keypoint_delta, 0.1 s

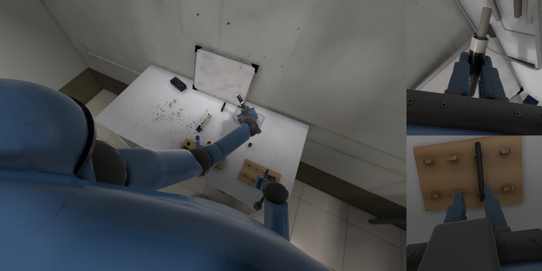R 283 784 186, 17 91 39, 91 0 -41, 30. L 244 749 585, 14 50 86, -83 53 -17, 19. Base. Camera 1604, 0 87 49, 100 0 0

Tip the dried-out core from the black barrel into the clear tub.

R499500478506500501504500496 L506504497502478511472500504 B500500500
